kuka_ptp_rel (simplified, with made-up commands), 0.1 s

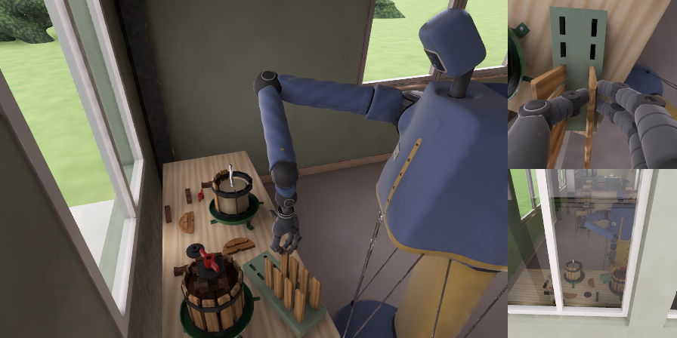R joints 99 8 -115 121 -65 -3 -26, 519 87 214, -1 -1 -100, -70 -72 1, 6, tips 0 -14 176, 15 14 178, -15 15 177. Torso joints 776. Base. Camera 471 882 1095, 17 -83 -54, -98 -18 -4

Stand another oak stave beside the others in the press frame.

PTP_REL {A1 1.66, A2 0.48, A3 0.75, A4 0.60, A5 -0.16, A6 1.70, A7 0.21}
GRIP(0.0)
SET_torso({t1 1.2})
